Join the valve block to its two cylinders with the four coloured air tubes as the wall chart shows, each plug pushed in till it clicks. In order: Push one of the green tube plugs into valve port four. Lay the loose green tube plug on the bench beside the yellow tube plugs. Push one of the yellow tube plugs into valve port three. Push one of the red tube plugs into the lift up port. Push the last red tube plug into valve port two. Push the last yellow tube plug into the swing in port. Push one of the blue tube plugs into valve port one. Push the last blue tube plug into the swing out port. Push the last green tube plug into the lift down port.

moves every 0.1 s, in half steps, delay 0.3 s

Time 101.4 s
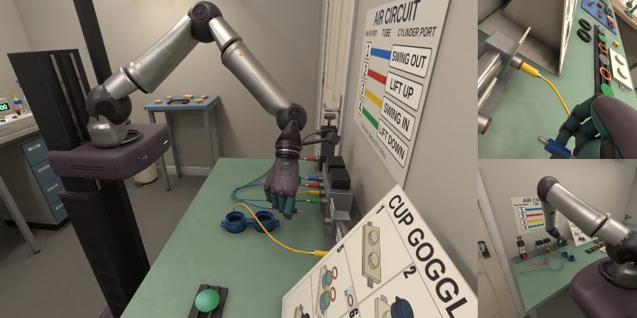C525 R522600375502600500468500405000t517536605i518557607m506545562r490543556l478542551e475489443

hold
Ri503486491
hold
R498498498
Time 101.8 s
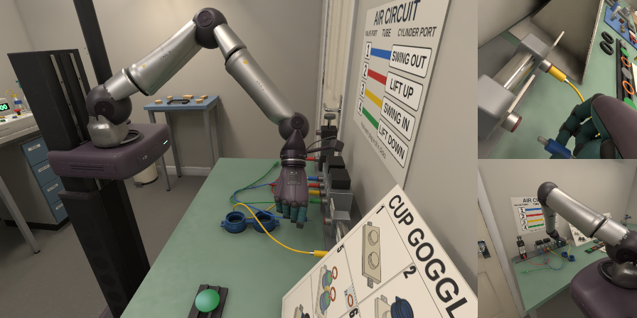C525 R526604374503600500478500402000t517536605i518557607m506545562r490543556l478542551e477492442

R500498498
R509498496500500498500
R519498494
R527500492
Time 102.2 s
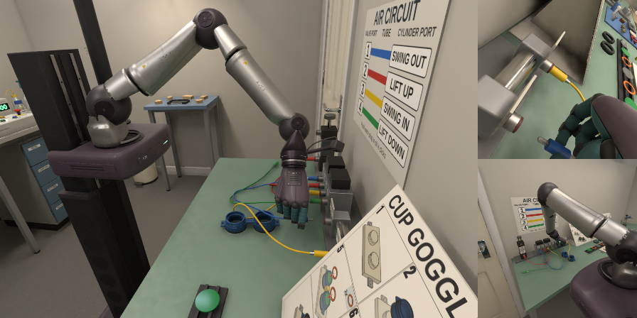C525 R527604374503600500478500402000t517536605i519557607m506545562r490543556l478542551e477493442

R527500492
R523498493
R517498494500500498500
R513498495
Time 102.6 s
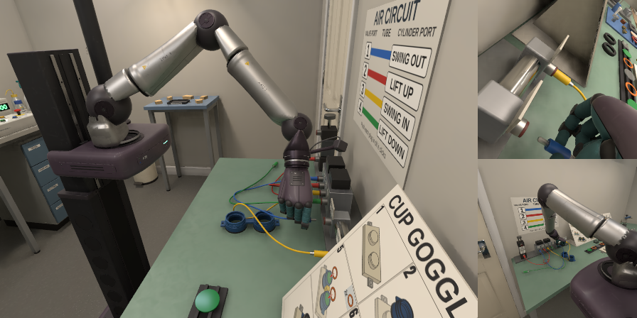C525 R529604373504600499478500402000t517536605i519557607m506545562r490543556l478542551e478494441

R514498497
R514498497
R516498499
R518498500
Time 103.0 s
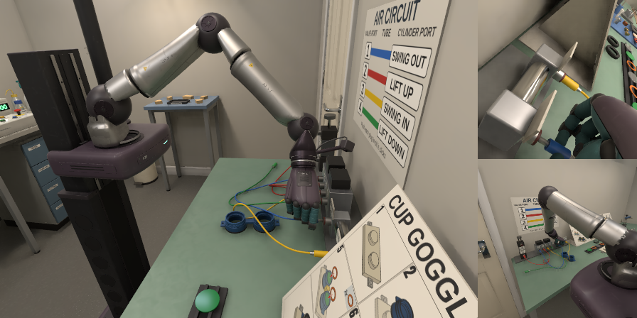C525 R533604372504600499478500402000t517536605i519557607m506545562r490543556l478542551e479495440

R520498500
R520498500
R520498500
hold
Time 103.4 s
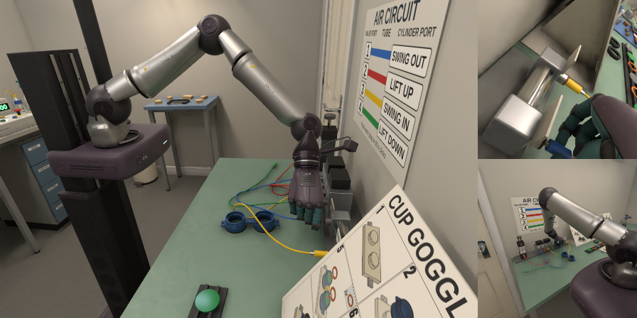C525 R534604372504600499478500403000t516536605i519557607m506545562r490543556l478542551e480497440

R515496501t505514494
hold
hold
hold
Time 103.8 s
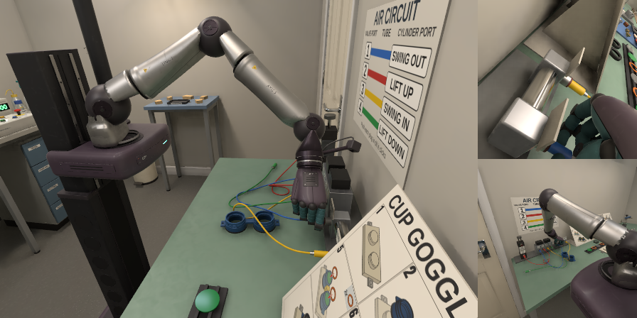C525 R536604372504600499477500403000t516536605i519557607m506545562r490543556l478542551e480498439

R502498500t502507497i501492496
R494496499t500500499i500499500
R492492500t500498500i500502500
R488488500t500496500i500504499
